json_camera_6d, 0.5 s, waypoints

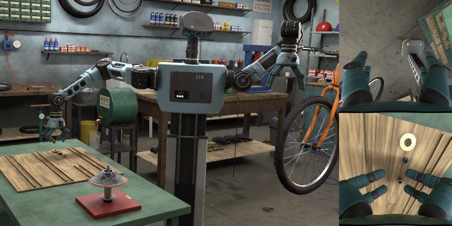R -566 152 1992, -3 99 16, 68 -10 73, 33, tips 19 -24 110, 19 25 110, -19 25 110, -19 -24 110. L 463 -108 1587, -4 98 18, -100 -5 2, 112, tips 19 66 131, 19 -66 131, -19 -66 131, -19 66 131. Base. Camera 595, 4 -98 -17
{"right": {"position": [-0.566, 0.152, 1.992], "rotation": [-0.735, -0.132, 0.665, 0.678, -0.101, 0.728], "gripper": 0.033, "thumb": [0.019, -0.024, 0.110], "index": [0.019, 0.025, 0.110], "middle": [-0.019, 0.025, 0.110], "ring": [-0.019, -0.024, 0.110]}, "left": {"position": [0.463, -0.108, 1.587], "rotation": [-0.029, 0.174, -0.984, -0.999, -0.047, 0.021], "gripper": 0.112, "thumb": [0.019, 0.066, 0.131], "index": [0.019, -0.066, 0.131], "middle": [-0.019, -0.066, 0.131], "ring": [-0.019, 0.066, 0.131]}, "base": [0.000, 0.000, 0.000]}

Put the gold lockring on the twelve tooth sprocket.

{"right": {"position": [-0.595, 0.174, 2.061], "rotation": [-0.620, -0.154, 0.769, 0.784, -0.073, 0.617], "gripper": 0.033, "thumb": [0.019, -0.024, 0.110], "index": [0.019, 0.024, 0.110], "middle": [-0.019, 0.024, 0.110], "ring": [-0.019, -0.024, 0.110]}, "left": {"position": [0.463, -0.108, 1.588], "rotation": [-0.029, 0.174, -0.984, -0.999, -0.046, 0.021], "gripper": 0.112, "thumb": [0.019, 0.066, 0.131], "index": [0.019, -0.066, 0.131], "middle": [-0.019, -0.066, 0.131], "ring": [-0.019, 0.066, 0.131]}, "base": [0.000, 0.000, 0.000]}
